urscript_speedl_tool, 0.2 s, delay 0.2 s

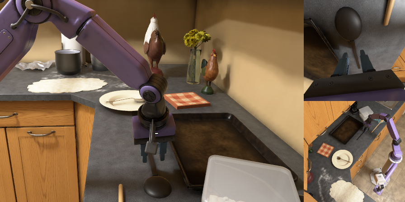R 19 374 620, 3 94 35, -99 9 -13, 34. Camera 430, 1 34 94, 100 -4 0

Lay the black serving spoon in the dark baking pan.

speedl(in_tool([0.000, -0.004, 0.077, 0.00, 0.00, 0.00]), a=5)
rq_move(162)
